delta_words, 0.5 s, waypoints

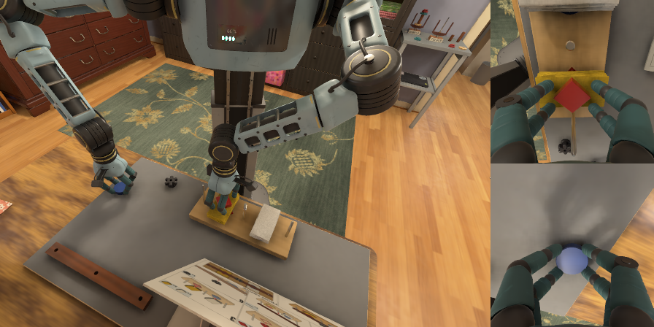R -359 621 459, 0 100 0, -100 0 -3, 25, tips 19 -21 130, 19 20 131, -19 21 131, -19 -21 131. L -19 560 383, 0 100 0, -42 0 -91, 49, tips 19 33 131, 19 -32 131, -19 -33 131, -19 32 131. Base. Camera 651, 6 72 69, 100 -8 0

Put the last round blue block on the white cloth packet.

R right 9 up 30 near 5 ccw 1 close 15t500507498i500488496m500488496r500512496 L right 23 up 28 near 10 tipleft 1 open 1t500500500i500500500m500501500r500501500 B500500500
